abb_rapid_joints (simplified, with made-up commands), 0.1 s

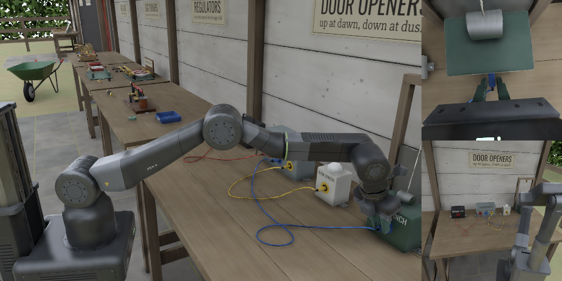R joints 9 74 17 11 69 -32, 881 -148 59, 35 13 -93, 35 -94 0, 21. Torso joints 451. Base. Camera 365 -892 630, 7 93 -37, 100 -8 -2
MoveAbsJ [8.6,73.8,17.4,11.2,69.5,-31.5], v10, fine, tool0;
g_MoveTo 21.3;
Set_torso [451.1];
Set_base [0.0,0.0,0.0];

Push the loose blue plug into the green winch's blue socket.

MoveAbsJ [8.7,73.9,17.1,11.3,69.9,-31.7], v20, fine, tool0;
g_MoveTo 30.5;
Set_base [-0.4,0.0,0.0];
